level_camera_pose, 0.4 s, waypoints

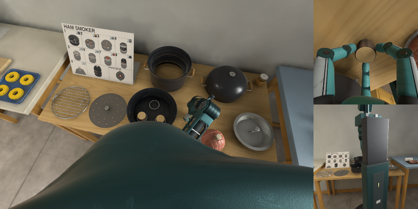R 196 737 299, 0 100 0, 7 0 -100, 49, tips 0 -32 152, 28 16 152, -28 16 153. Base. Camera 776, 0 89 45, 100 0 0
R549684325500600500507500400049t500500500i500500500m500500500 B500500500

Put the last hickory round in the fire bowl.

R549685325500600500507500400027t500517494i478488491m522487491
